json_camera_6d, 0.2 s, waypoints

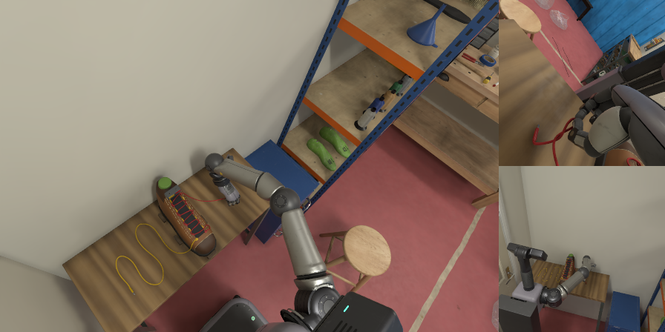R -75 136 1054, -17 51 84, 70 66 -26, 0, tips 15 33 91, 16 43 92, 6 37 57, -8 34 51. Base. Camera 1043, 17 -51 -84
{"arm": {"position": [-0.075, 0.136, 1.054], "rotation": [0.693, -0.546, 0.470, 0.701, 0.663, -0.264], "gripper": 0.000, "thumb": [0.015, 0.033, 0.091], "index": [0.016, 0.043, 0.092], "middle": [0.006, 0.037, 0.057], "ring": [-0.008, 0.034, 0.051]}, "base": [0.000, 0.000, 0.000]}

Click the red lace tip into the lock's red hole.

{"arm": {"position": [-0.089, 0.157, 1.060], "rotation": [0.694, -0.545, 0.471, 0.700, 0.664, -0.263], "gripper": 0.000, "thumb": [0.015, 0.038, 0.088], "index": [0.017, 0.039, 0.090], "middle": [0.006, 0.037, 0.056], "ring": [-0.008, 0.034, 0.051]}, "base": [0.000, 0.000, 0.000]}
